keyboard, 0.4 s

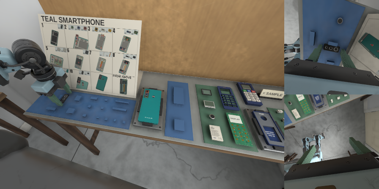R 433 130 -49, 0 100 0, 96 0 -28, 110. L -341 404 325, 0 100 0, 16 0 99, 60. Base. Head 16 50. Camera 416, 0 77 64, 100 0 0

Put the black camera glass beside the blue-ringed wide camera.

L> r5 x11
